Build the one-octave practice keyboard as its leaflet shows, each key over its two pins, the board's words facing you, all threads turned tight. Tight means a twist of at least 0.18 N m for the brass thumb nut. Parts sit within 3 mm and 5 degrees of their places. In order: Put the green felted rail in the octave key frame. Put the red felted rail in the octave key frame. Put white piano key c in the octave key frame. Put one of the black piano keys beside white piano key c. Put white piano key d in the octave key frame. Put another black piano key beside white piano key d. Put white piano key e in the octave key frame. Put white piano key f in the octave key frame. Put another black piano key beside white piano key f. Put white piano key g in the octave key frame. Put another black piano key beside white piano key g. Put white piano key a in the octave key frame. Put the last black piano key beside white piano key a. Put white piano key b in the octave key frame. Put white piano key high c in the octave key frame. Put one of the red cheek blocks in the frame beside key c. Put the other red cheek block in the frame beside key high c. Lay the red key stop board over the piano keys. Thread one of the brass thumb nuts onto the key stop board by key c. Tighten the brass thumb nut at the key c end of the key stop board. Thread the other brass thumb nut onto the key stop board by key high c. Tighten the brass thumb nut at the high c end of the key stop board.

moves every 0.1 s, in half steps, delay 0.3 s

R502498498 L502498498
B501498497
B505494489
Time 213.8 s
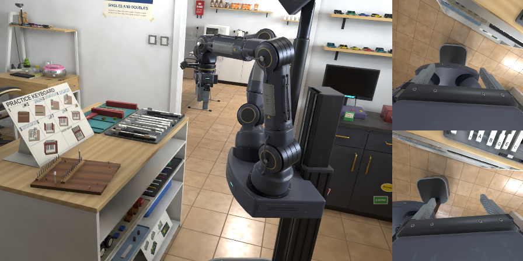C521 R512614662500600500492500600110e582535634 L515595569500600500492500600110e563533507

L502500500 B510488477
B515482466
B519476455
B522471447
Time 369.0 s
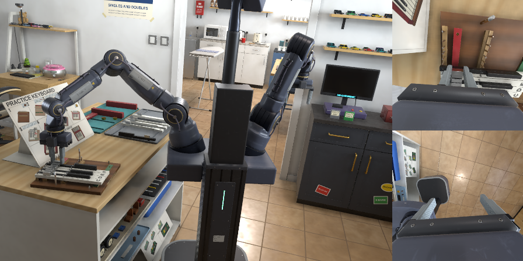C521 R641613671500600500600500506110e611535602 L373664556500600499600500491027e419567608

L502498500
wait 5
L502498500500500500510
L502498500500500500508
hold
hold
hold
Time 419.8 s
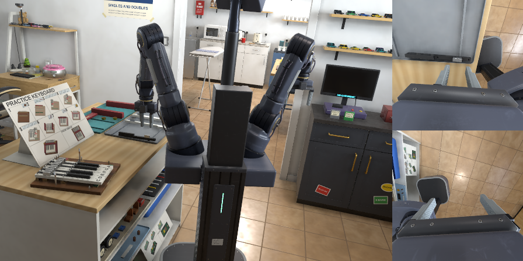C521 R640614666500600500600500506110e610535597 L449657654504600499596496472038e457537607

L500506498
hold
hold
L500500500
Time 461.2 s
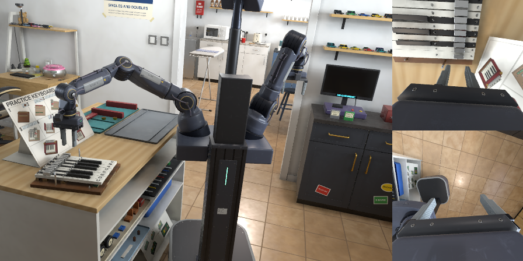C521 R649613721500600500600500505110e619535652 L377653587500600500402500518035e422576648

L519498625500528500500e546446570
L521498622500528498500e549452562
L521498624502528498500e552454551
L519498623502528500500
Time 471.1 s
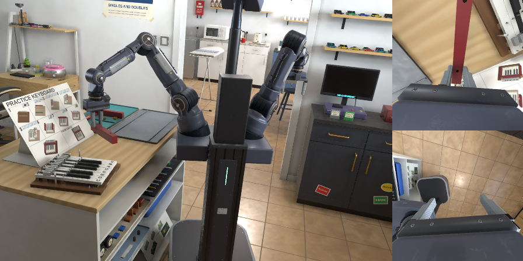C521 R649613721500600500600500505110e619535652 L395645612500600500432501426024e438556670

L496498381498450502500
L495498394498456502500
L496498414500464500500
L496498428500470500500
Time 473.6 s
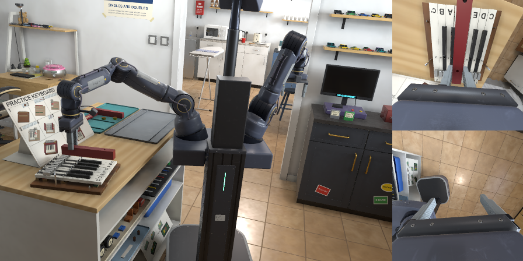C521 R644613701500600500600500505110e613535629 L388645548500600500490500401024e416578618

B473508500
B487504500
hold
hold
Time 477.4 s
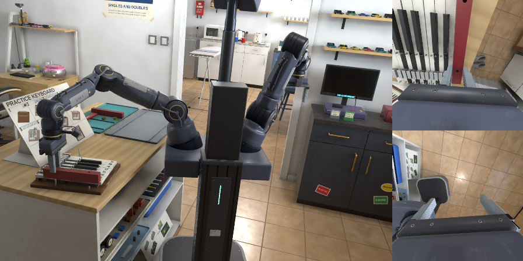C521 R638613680500600500600500505110e608535611 L382656528500600500490500401024e409582599

L502510500
L502510500
L502510502
L502510502
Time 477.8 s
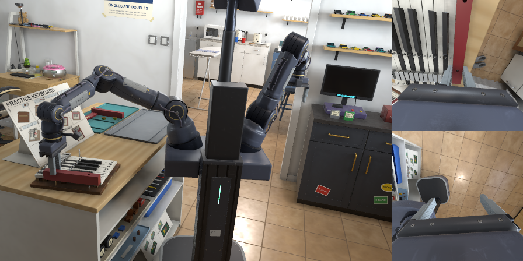C521 R638613680500600500600500505110e608535611 L382659528500600500490500401024e409583599

L500510500
L500508500
L502508500
L502508502
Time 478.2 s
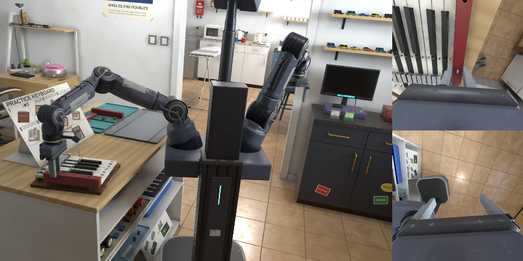C521 R638613680500600500600500505110e608535611 L382662528500600500490500401024e408585599

L502510500
L502510500
L502508500
L502506502500502500500
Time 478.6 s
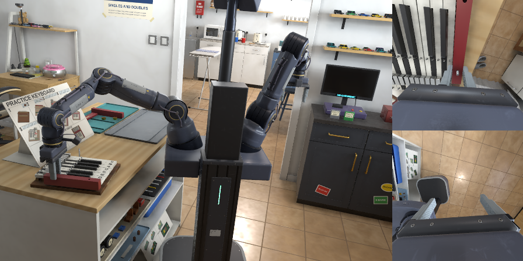C521 R638613680500600500600500505110e608535611 L382664528500600500490500401024e408586599

L502498500500500500500
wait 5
L500498502500502500510
L500498502500502500508
hold
hold
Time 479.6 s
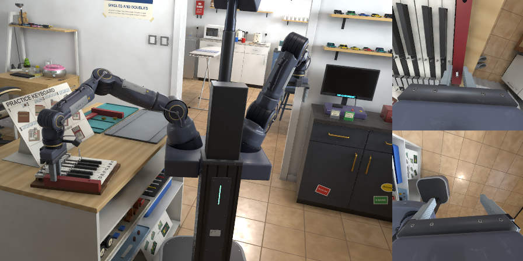C521 R638613680500600500600500505110e608535611 L382664527500600500490500400024e408586599

hold
hold
hold
hold
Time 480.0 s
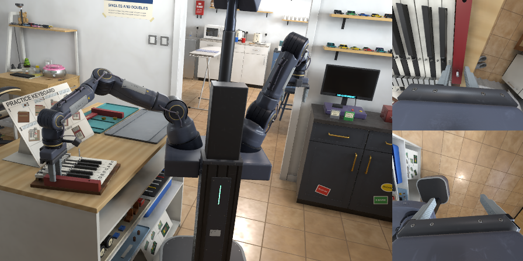C521 R638613680500600500600500505110e608535611 L382664528500600500489500401032e408586599

L502482500
L503462504500502500500
L503446524500512500500
L505442552500524500500
L506458586500538500500
L507480608500548500500
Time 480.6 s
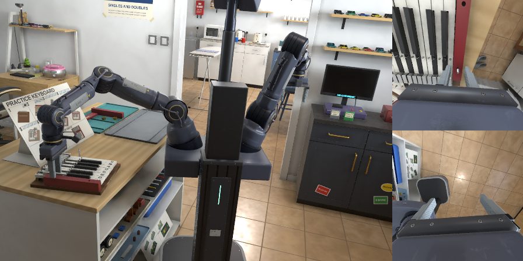C521 R638613679500600500600500505110e608535611 L382656531500600500483500401032e409582601

L509492620500552500500
L511496622500554500500
L511500626500556498500e554442569
L509500624500556498500e559446559
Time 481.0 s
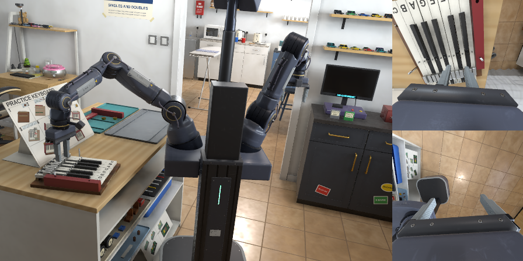C521 R638613680500600500600500505110e608535611 L383652551499600500454500411032e416567617

L509500624500556500500e563446546
L509498624500556500503
L509498624500556498500
L509498622500554498500
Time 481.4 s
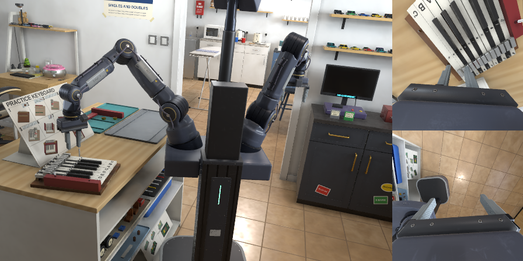C521 R638613680500600500600500505110e608535611 L385652582499600499418499442032e429554630

L509500622502554500500
L510500628502556500500
L509498624500556500500
L509500624500556500500
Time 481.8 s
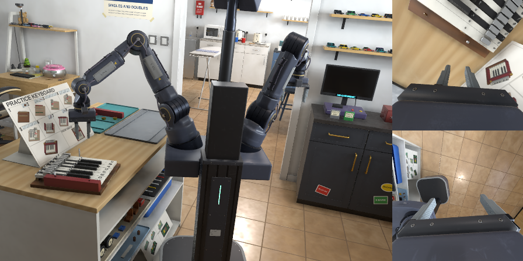C521 R638613680500600500600500505110e608535611 L386652605499600499403499476035e441546634

L509500624500556498500
L509498624500556498500
L509498622502554500500
L509500622502554500500
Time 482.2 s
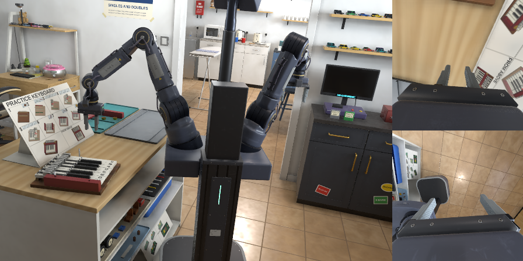C521 R639613680500600500600500505110e608535611 L388652636500600499403500523035e448543637

L511500622500556500500
L509500620500554500500
L509498624502556500500
L509498622502556500500
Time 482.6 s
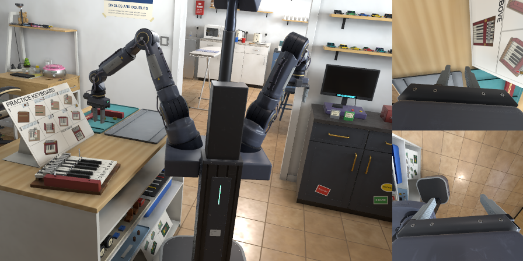C521 R639613680500600500600500505110e608535611 L389652659499600499417500556035e449545645

L509498620500554500500
L508500618500554500503
L509500624500556500500
L509498620502554500500
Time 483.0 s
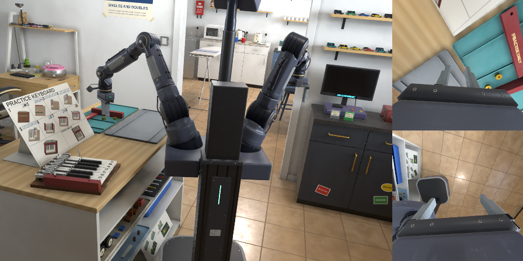C521 R639613680500600500600500505110e608535611 L390652686499600499447501585035e449551655

L508498618502554498500
L508500618500554500500
L507502612500550500500
L508504600502546500500
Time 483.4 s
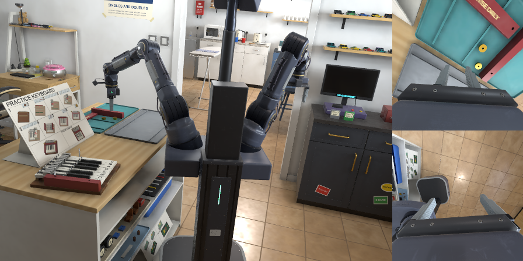C521 R639613680500600500600500505110e608535611 L392652713500600499487501599038e446561667

L504514576502536500500
L503522554502526500500
L502526526502512500500
L501524508
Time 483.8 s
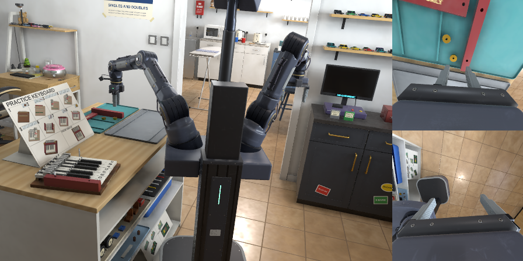C521 R639613680500600500600500505110e608535611 L393655737500600499523501597038e443577678

L500518500
L500512498
L502506498
hold
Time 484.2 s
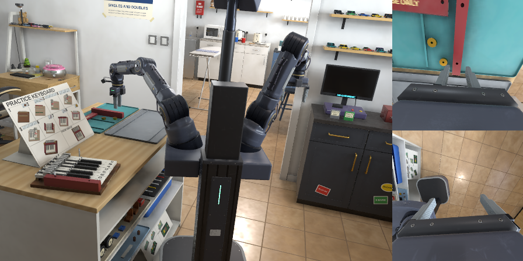C521 R639613680500600500600500505110e608535611 L393659739500600499527501596038e442583680

hold
L500498498
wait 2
L499498496
hold
L499498496
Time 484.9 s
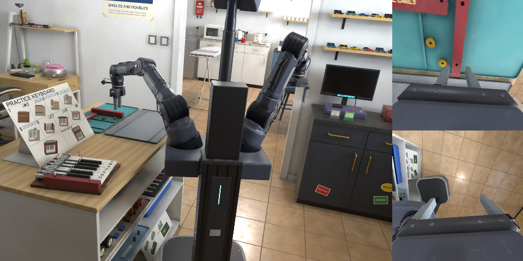C521 R639613680500600500600500505110e608535611 L394660739500600499526501596038e442583681

hold
hold
L502498498
hold
hold
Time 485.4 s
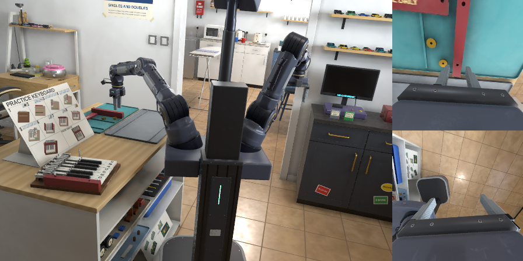C521 R639613680500600500600500505110e608535611 L393660739500600499526501596038e442583680

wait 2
L496508499
L494518499
L494524499
L498522498
L500520498
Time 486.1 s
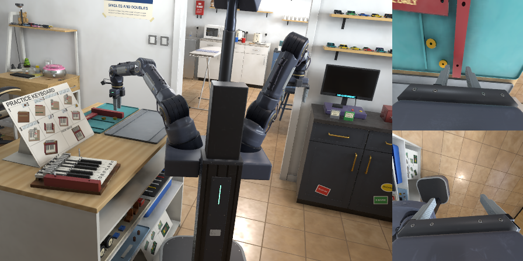C521 R639613680500600500600500505110e608535611 L392663739500600499526501596038e442584681

L502516498
hold
hold
L500498498
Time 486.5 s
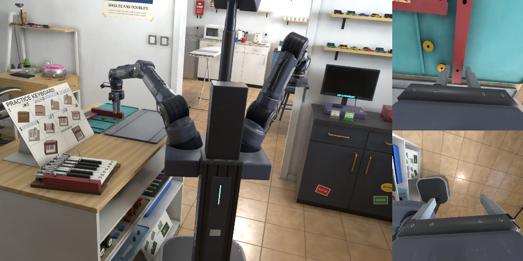C521 R639613680500600500600500505110e608535611 L392667739500600499526501596038e441587681

hold
L500498498500500500462
L502498498
hold
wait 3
